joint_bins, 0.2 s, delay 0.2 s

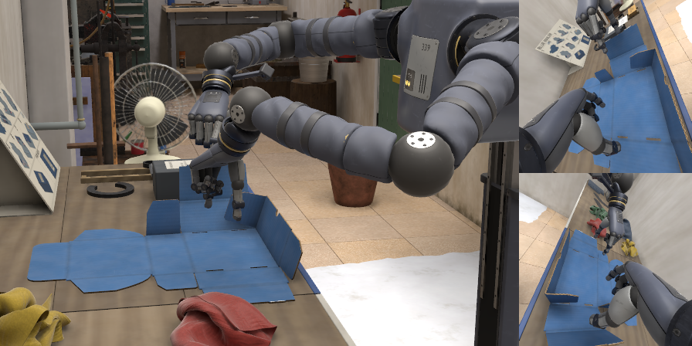R joints 79 57 -86 111 96 -46 -18, 496 -135 977, 3 10 -99, 40 91 11, 51, tips 16 2 125, 15 92 125, 6 43 74, -10 41 66, -22 39 59. L joints 59 40 -62 101 76 -64 -14, 530 83 935, 1 0 -100, -40 92 -1, 51, tips 15 -2 124, 15 -92 125, 6 -43 74, -10 -41 66, -21 -39 59. Torso joints 708. Base. Camera 817 1547 1372, -23 -94 -24, -97 24 0

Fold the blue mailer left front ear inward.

128 116 124 132 93 119 178 136 128 128 128 128 128 128 128 128 128 128 128 128 128 128 128 101 161 135 164 101 150 163 135 128 128 128 128 128 128 128 128 128 128 128 128 128 128 128 128 128 128 128
